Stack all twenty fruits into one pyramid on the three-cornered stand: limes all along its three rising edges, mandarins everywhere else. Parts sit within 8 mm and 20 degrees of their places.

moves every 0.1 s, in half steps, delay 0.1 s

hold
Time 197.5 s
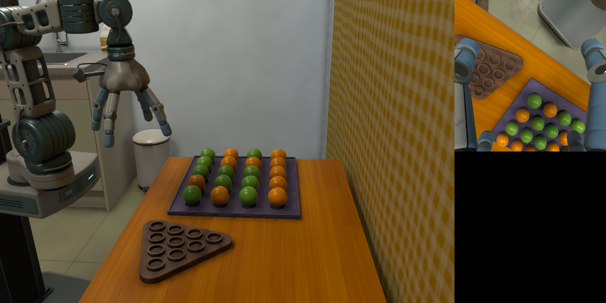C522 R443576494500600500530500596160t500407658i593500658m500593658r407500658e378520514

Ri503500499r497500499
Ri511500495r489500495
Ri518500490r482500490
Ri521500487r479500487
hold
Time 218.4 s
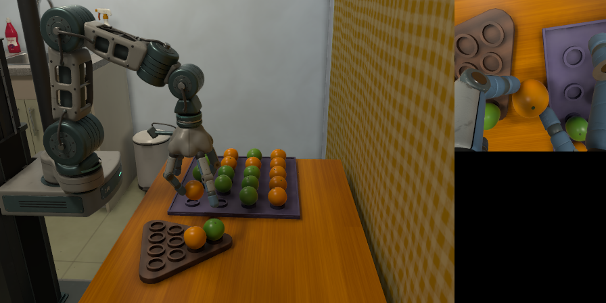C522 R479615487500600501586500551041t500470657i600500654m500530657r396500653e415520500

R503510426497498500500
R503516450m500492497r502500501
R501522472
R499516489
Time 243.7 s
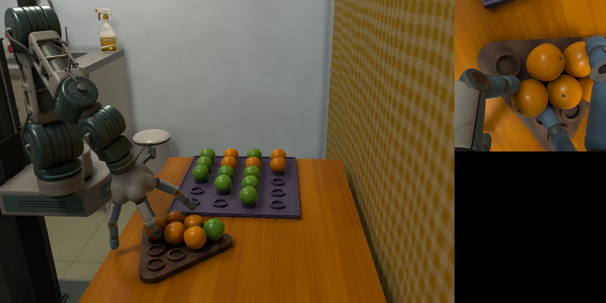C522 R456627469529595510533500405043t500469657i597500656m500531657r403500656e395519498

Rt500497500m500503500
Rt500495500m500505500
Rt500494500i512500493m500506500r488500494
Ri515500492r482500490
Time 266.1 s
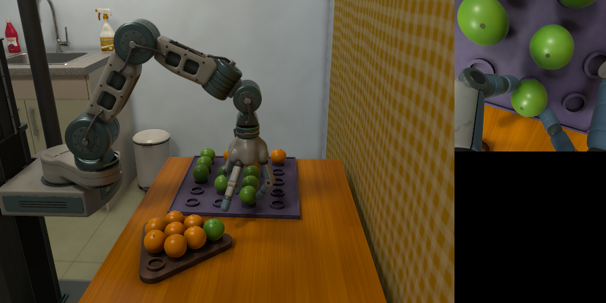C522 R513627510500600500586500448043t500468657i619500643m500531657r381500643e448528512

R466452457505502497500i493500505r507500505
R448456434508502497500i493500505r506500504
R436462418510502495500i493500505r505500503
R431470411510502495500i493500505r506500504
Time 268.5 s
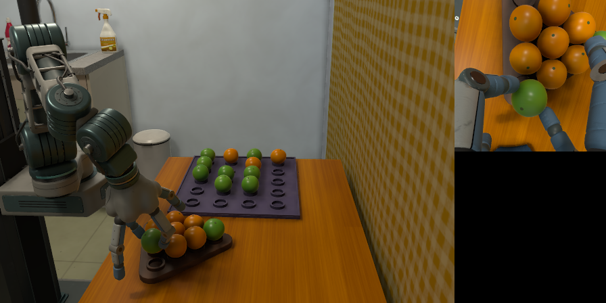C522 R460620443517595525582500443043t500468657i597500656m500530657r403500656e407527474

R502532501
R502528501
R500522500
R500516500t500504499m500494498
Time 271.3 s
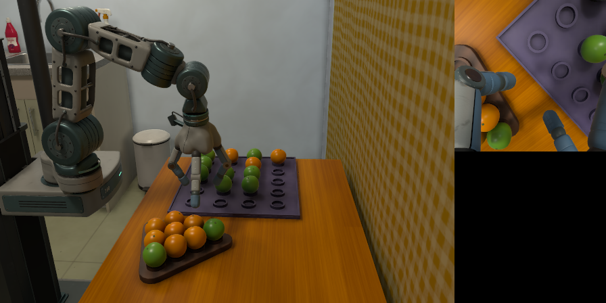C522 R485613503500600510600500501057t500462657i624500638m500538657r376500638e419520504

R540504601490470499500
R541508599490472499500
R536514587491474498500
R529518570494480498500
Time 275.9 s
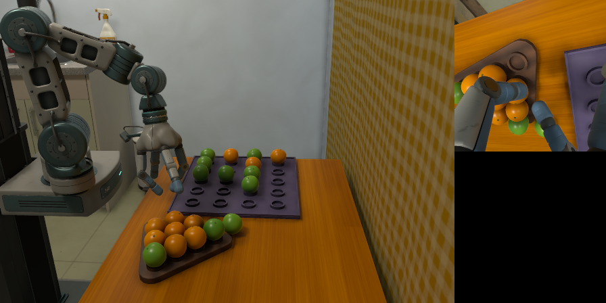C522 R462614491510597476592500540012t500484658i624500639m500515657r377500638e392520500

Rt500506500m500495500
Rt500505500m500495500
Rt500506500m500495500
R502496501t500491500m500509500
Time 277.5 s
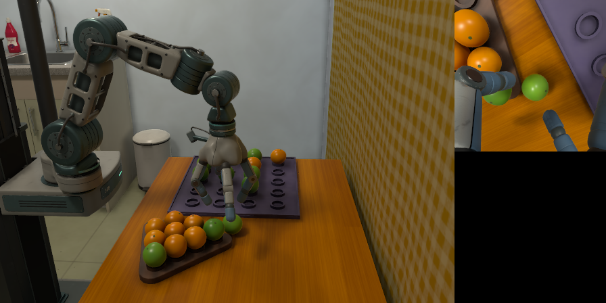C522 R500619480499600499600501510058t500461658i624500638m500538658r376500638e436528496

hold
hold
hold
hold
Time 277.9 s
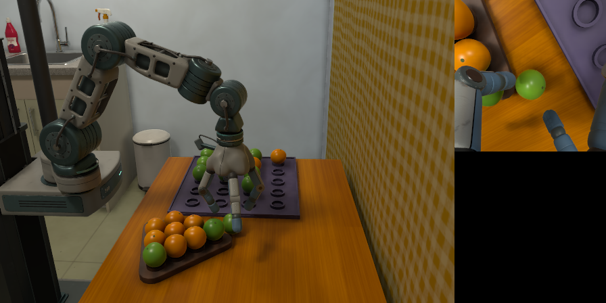C522 R502622480500600500600500509058t500461658i624500638m500538658r376500638e437529496

R500520500
R500538500
R500544500
R500538500t500506500m500494500
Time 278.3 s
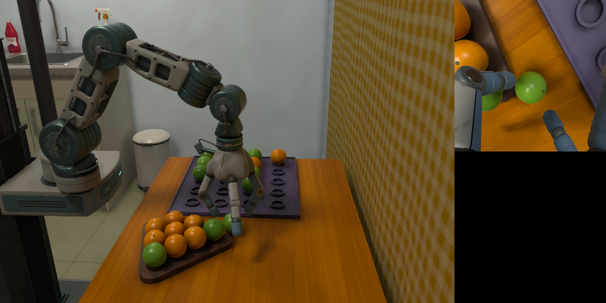C522 R502627480500600500600500509058t500461658i624500638m500538658r376500638e439530495

R500526500
R500514500t500506500m500494500
Rt500506500m500494500
R500502500t500502500m500497500
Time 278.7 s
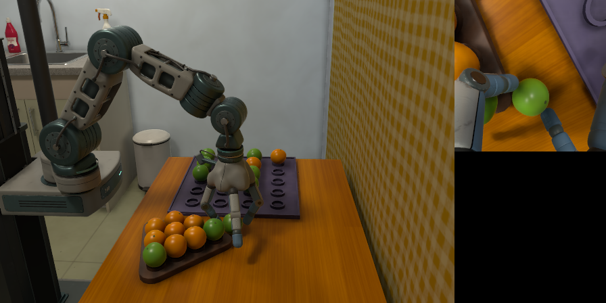C522 R502632480500600500600500509047t500467658i624500638m500533658r376500638e441531495

Rt500504498i499500501m500494498r501500501
Rt500506497i494500505m500490496r506500505
Ri493500506m500489496r507500506
R499498502t500507498i493500506m500489496r507500505
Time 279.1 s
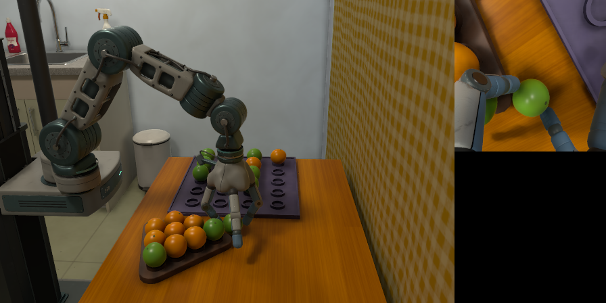C522 R502632480500600500600500509043t500469657i621500641m500532658r379500641e441531495

R499484502i493500505r507500505
R497464500i493500505r507500505
R489444501498498499500i493500505r507500505
R475430502496494499500i493500505r507500505
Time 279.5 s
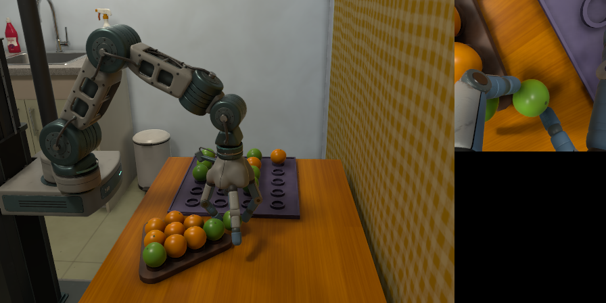C522 R501627480500600500600500509042t500470657i613500647m500531658r387500647e437529496

R444432504489488498500i493500505r507500504
R414442508483482498500i493500504r507500504
R394456509480478499500i496500502r508500504
R387472511479476497500
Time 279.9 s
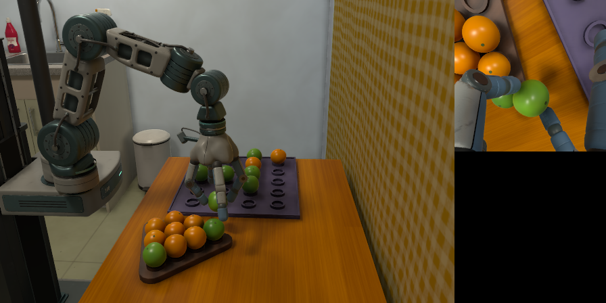C522 R488614481503600491598499519042t500470657i605500653m500531657r395500652e417521501

R385488511479476497500i497500502r506500503
R386498510480476496500i496500502
R401516507483480496500
R419530504485484495500e422504477
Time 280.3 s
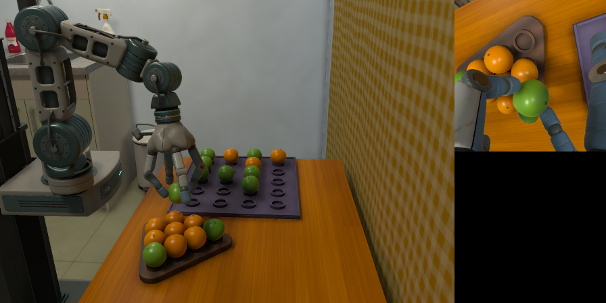C522 R464612482510597477593499536042t500470657i601500654m500531657r401500655e391519501

R451536505491490498500e463500481
R475532502i498500501r501500501e494496492
R495520503499498502500
hold
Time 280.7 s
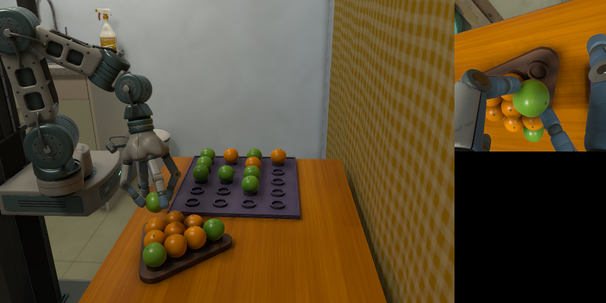C522 R455619483513595472591500542042t500470657i599500655m500531657r402500655e386519498

hold
hold
hold
R500514500
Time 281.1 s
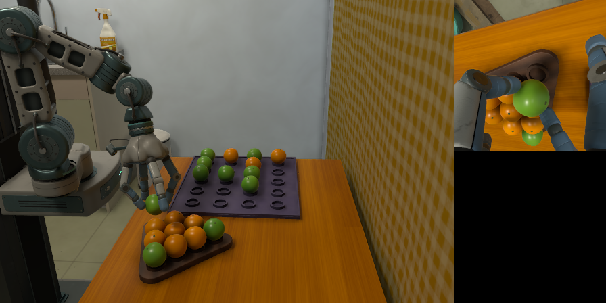C522 R455619483513595472591500542042t500470657i598500656m500531657r403500656e387519498

R500528500
R498532499
R498530499
R500524500
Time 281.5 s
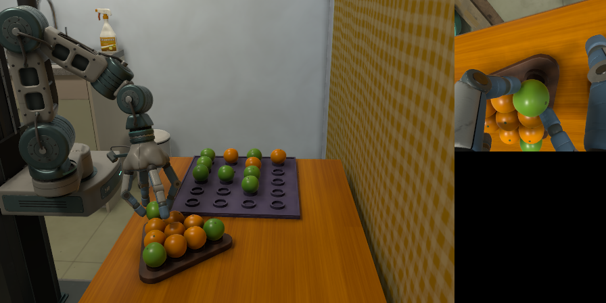C522 R455625483513595472591500542042t500470657i598500656m500531657r403500656e391519499

R500516500t500504498m500492497
R500508500t500501499m500497499
Rt500499500m500501500
Rt500497500m500504500
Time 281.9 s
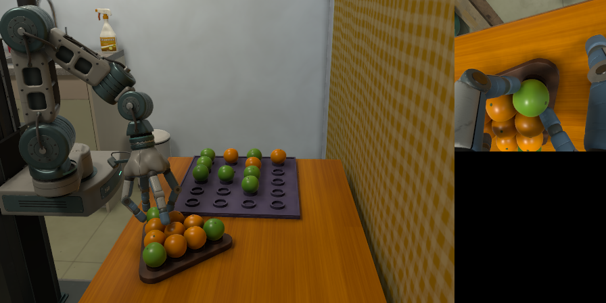C522 R455627483513595472591500542044t500469657i598500656m500532658r403500656e393519500

R500498500t500495500m500505500
Rt500492500i513500493m500507500r487500493
Rt500495500i515500491m500504500r485500491
Ri515500491r481500488
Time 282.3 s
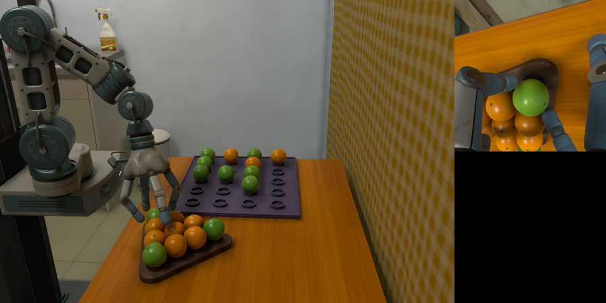C522 R455627483513595472591500542057t500462657i607500652m500538658r394500652e392519500

R500498500i509500493r486500490
R500484500i507500495r488500491
R503468503i506500495r492500493
R516452512504502501500i506500495
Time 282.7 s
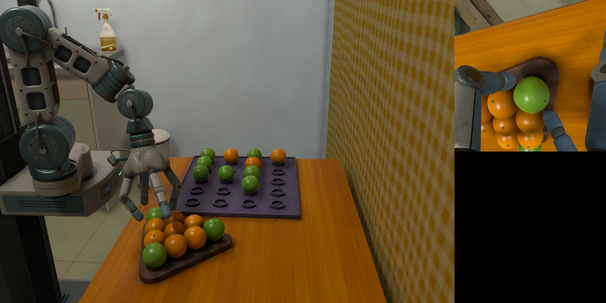C522 R455624483513595472591500542057t500462657i617500644m500538658r379500641e390519499

R536446526506502502500i505500495
R560454544507504504500i505500495r498500499
R579468558509506505500
R590484564512506505500e588508518
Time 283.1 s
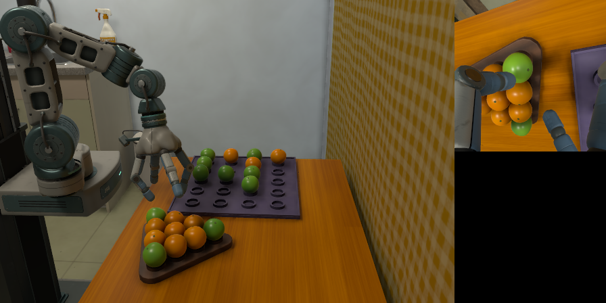C522 R466614492510597477592500539057t500462657i623500639m500538658r376500638e397519501

R591492566513506506500e592514519
R590498564513506506500
R594500565513504503500i501500500
R593500567513504503500
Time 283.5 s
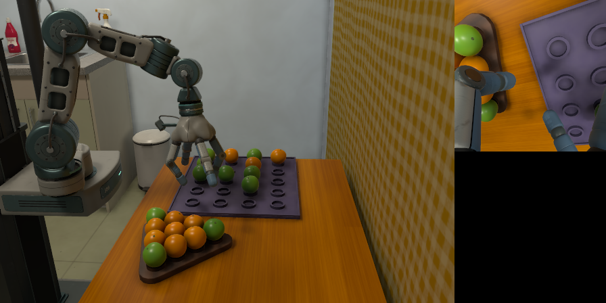C522 R486613506505599486594501535057t500462657i624500638m500538658r376500638e417522505

R590500564513506503500
R591504566513506503500
R590508564513506503500
R578512557511504502500
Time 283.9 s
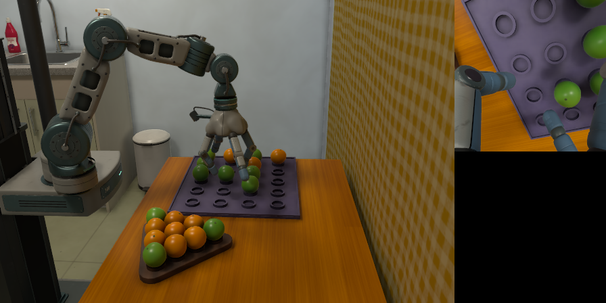C522 R505614520500600495595501531057t500462657i624500638m500538658r376500638e437528511

R564520545510504501500
R543524529
R524524518504502498500
R509516508
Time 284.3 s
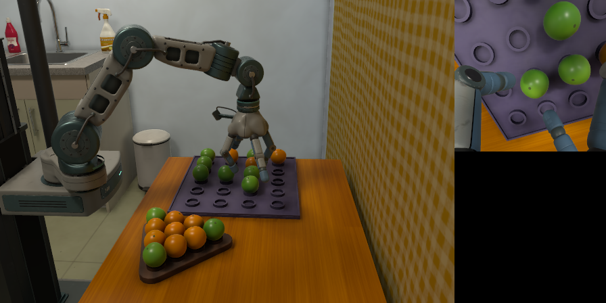C522 R515619527499600499596501529057t500462657i624500638m500538658r376500638e447533514

hold
hold
R500498500
hold
R500510500
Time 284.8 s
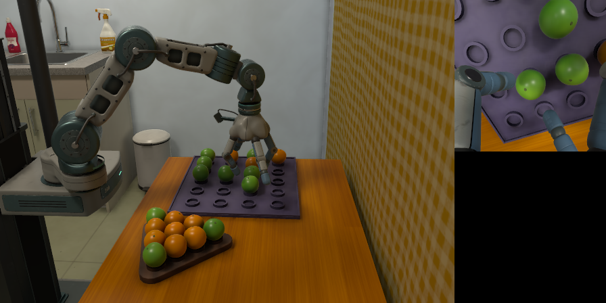C522 R515619528500600500596500529057t500462657i624500638m500538658r376500638e447533514

R500528500
R500540500
R500542500
R500532500t500504500m500495500
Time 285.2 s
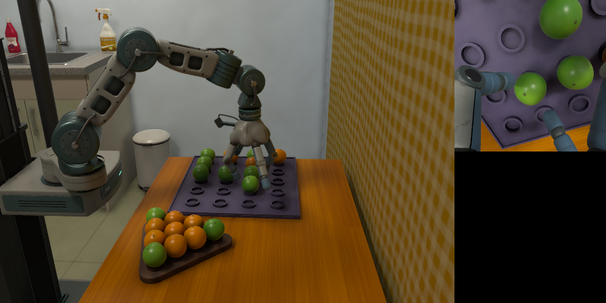C522 R515625528500600500596500529057t500462657i624500638m500538658r376500638e449535515

R500520500
R500510500t500504500m500495500
Rt500504500m500495500
Rt500504500m500495500
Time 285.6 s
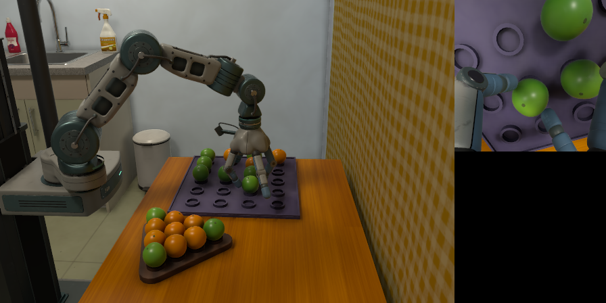C522 R515629528500600500596500529049t500466657i624500638m500534658r376500638e450536515

Rt500499500m500495500
Rt500501500m500497499
Rt500505498i498500502m500493497r502500502
R498492499t500508497i493500506m500491496r507500506e491504495
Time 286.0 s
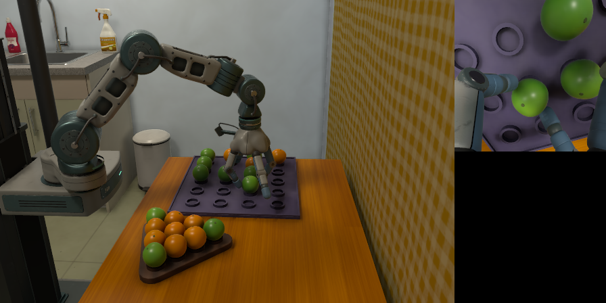C522 R515629528500600500596500529045t500466658i624500638m500531658r376500638e450536515

R498478499i493500506r507500506
R493462486t500507498i493500506m500491497r507500506
R485452471t500506499i493500505r507500505
R474452448i493500505r507500505
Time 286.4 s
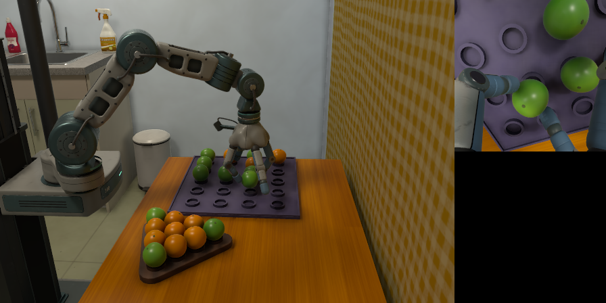C522 R514622525500600500596500529043t500469657i616500645m500530657r384500645e446534513

R464456429i493500505r507500505
R456462417i493500505r507500505
R454466413i493500505r507500505
R455470411
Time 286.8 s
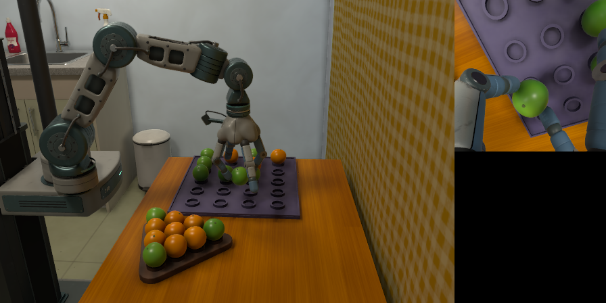C522 R505614508501600500596499529042t500469657i608500651m500530657r392500651e436529504

R455474411502502501500r502500501
R454474410i501500499m500491497r498500499
R454474410
R454478410r500500499
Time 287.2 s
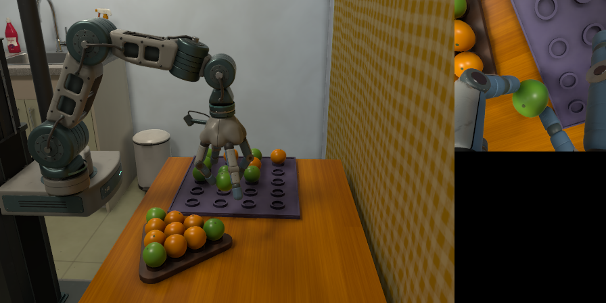C522 R496608489500600501596499528042t500469657i606500652m500530657r393500651e426526497

R454482410499502502500i498500501r499500499
R455486414i496500502
R462494425r504500502
R472506444i496500502r505500503e481506479
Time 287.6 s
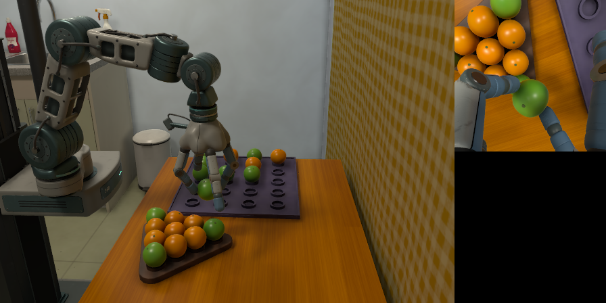C522 R486606471500600501596500527042t500469657i604500653m500530657r393500651e419525491

R483516464i496500502
R490516484i496500502r505500502
R497508495
hold
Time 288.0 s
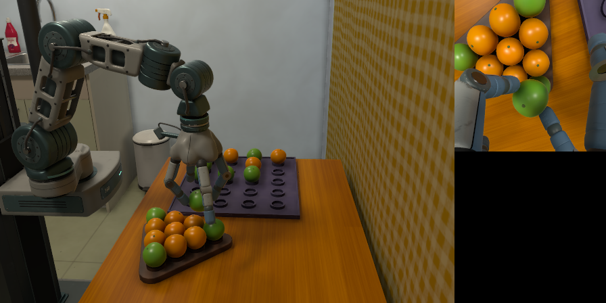C522 R484608466500600500596500527042t500469657i600500655m500530657r400500654e418526489

R500500500i498500501r503500501
hold
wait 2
R500514500
R500528500
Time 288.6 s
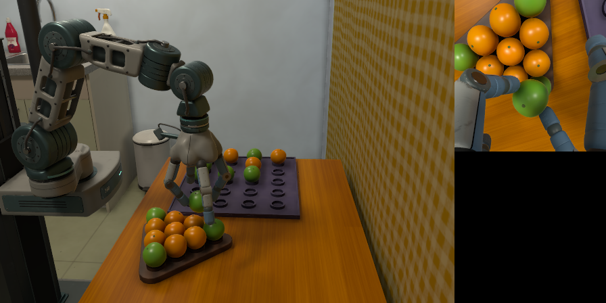C522 R484610466500600500596500527042t500469657i598500656m500530657r402500655e418526489

R500532500
R500528500
R499524502
R499516502t500504499m500493498
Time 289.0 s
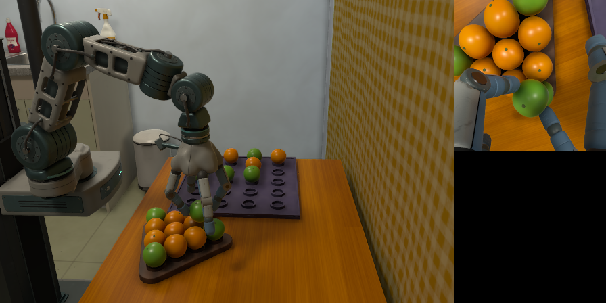C522 R484616466500600500596500527042t500469657i598500656m500530657r402500655e420527488

R500508500t500501499m500498499
R500502500t500499500m500501500
Rt500497500m500503500
Rt500495500m500505500
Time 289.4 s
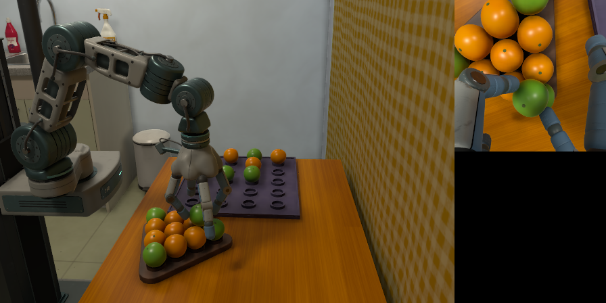C522 R484617466500600500596500527046t500467657i598500656m500532658r402500655e420527488

Rt500493500i513500493m500507500r488500494
Rt500496500i518500489r482500489
Ri518500488r485500491
R500496500i514500489m500501500r486500490
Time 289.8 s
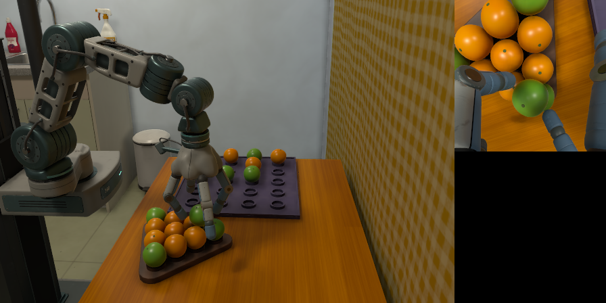C522 R484617466500600500596500527058t500461657i613500647m500538658r388500647e420527488

R502484501i510500492r491500493
R502470507i507500494r492500494
R511464530r494500495
R521466555i502500498
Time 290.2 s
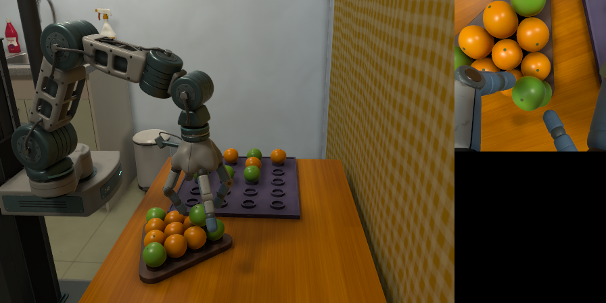C522 R484612469500600500596500527058t500461657i623500639m500539658r378500640e419526490

R532476583
R538488599
R540496606
R540502606500498500500
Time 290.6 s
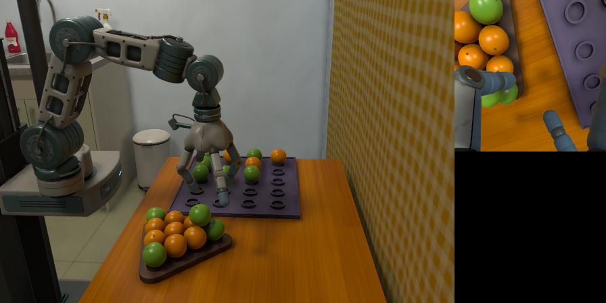C522 R492608488500600500596500527058t500461657i624500638m500539658r376500638e423525497

R538506606
R539508608e537510534
R540508606e539516534
R539506605e543512539
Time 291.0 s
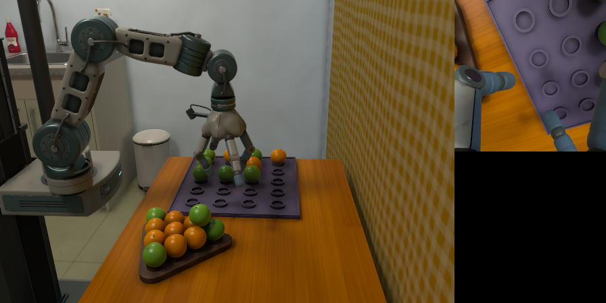C522 R500610511500600500596501528058t500461657i624500638m500539658r376500638e431527505

R540506606e544510544
R540506606
R539508605501498498500
R540508606
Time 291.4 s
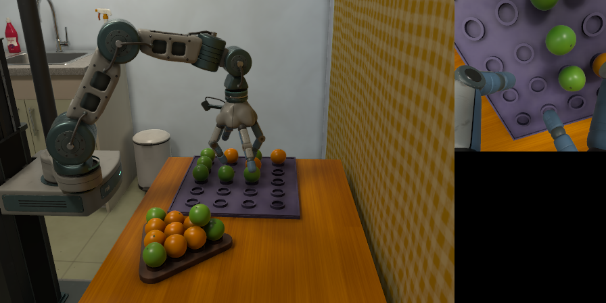C522 R509611534500600500596500528058t500461657i624500638m500539658r376500638e441529515

R540510606
R537514604
R532520591
R527524573
